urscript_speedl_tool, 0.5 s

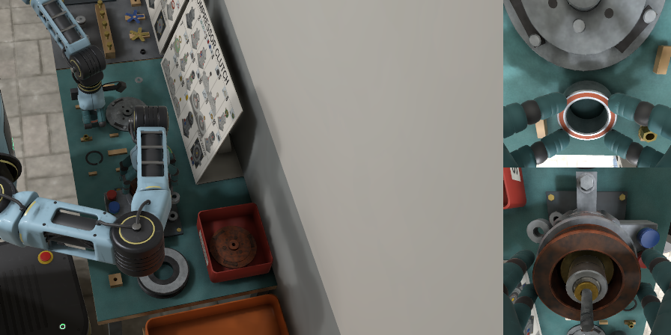R -52 1399 887, 0 100 0, -96 0 -27, 98, tips 19 -56 132, 19 58 131, -19 57 132, -19 -57 131. L -223 1541 1159, 0 100 0, 27 0 -96, 30, tips 18 23 109, 19 -23 109, -19 -23 109, -19 23 109. Base. Camera 1553, 11 82 55, 99 -13 0

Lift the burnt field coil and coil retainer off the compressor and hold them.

speedl(in_tool([0.001, 0.001, -0.001, 0.00, 0.00, 0.00]), a=5) # right
rq_move(100) # right
set_thumb([0.000, 0.026, 0.000]) # right
set_index([0.000, -0.040, -0.001]) # right
set_middle([0.000, -0.038, -0.001]) # right
set_ring([0.000, 0.039, -0.001]) # right
speedl(in_tool([-0.003, 0.010, -0.044, -0.01, -0.02, 0.01]), a=5) # left
rq_move(171) # left
set_thumb([0.000, 0.016, 0.009]) # left
set_index([0.000, -0.021, 0.012]) # left
set_middle([0.000, -0.023, 0.013]) # left
set_ring([0.000, 0.022, 0.012]) # left
set_base([0.000, 0.000, 0.000])
